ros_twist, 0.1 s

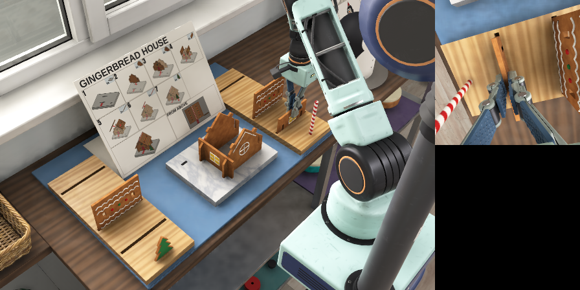R 434 -337 79, -1 1 -100, 100 0 -1, 6. Base. Camera -178 627 1052, 49 -51 -71, -72 -70 0

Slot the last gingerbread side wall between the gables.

twist: {linear: {x: 0.007, y: 0.007, z: 0.040}, angular: {x: -0.06, y: 0.07, z: 0.09}}
gripper: {position: 0.000}
cmd_vel: {linear: {x: 0.000, y: 0.000}, angular: {z: 0.00}}
